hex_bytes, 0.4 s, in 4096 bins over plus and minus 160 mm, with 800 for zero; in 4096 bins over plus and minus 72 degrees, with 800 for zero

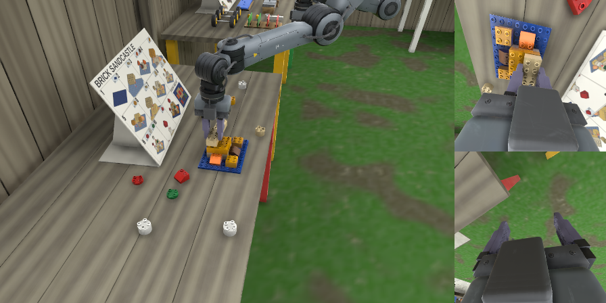R 303 520 1431, 0 100 0, 53 0 85, 94. L -41 585 828, 0 100 0, -98 0 19, 31. Base. Camera 660, 0 62 79, 100 0 0

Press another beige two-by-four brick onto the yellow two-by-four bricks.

8008008008008008000007EF800820800800800FD6800800800
